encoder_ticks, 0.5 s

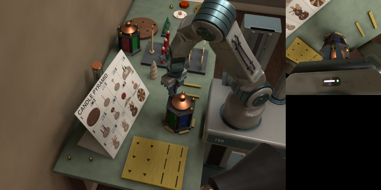R joints 56 29 -56 143 51 31 -30, -22 -291 169, 1 1 -100, -82 58 0, 13. Torso joints 609. Base. Camera 838 -208 1145, -63 -16 -76, -24 97 0
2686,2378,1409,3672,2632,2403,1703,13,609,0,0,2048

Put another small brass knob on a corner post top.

2700,2386,1424,3668,2646,2399,1692,0,609,0,0,2048
